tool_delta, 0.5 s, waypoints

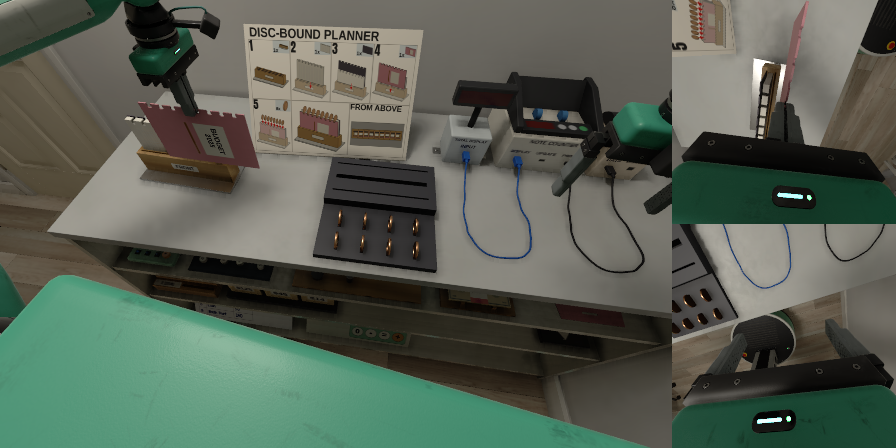R 378 315 270, 0 100 0, 96 0 -27, 110. L -283 340 513, 0 100 0, -19 0 -98, 2. Base. Camera 1327, 0 82 57, 100 0 0

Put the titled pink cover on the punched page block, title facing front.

R500499500500500500500 L364508499500499501498
